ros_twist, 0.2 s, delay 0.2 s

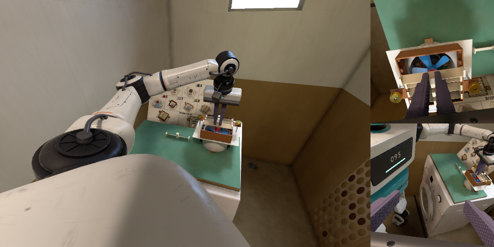R 334 -118 442, -26 77 -58, 92 38 8, 128. L 475 471 174, 15 15 -98, -72 70 -1, 11. Base. Head 63 36. Camera 110 78 536, 37 72 -58, 89 -46 0

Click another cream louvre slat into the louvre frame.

right_twist: {linear: {x: 0.000, y: 0.000, z: 0.000}, angular: {x: 0.00, y: 0.00, z: 0.00}}
right_gripper: {position: 0.128}
left_twist: {linear: {x: 0.001, y: -0.001, z: -0.038}, angular: {x: 0.00, y: 0.00, z: 0.00}}
left_gripper: {position: 0.000}
cmd_vel: {linear: {x: 0.000, y: 0.000}, angular: {z: 0.00}}
head: {pan: 0.00, tilt: 0.00}
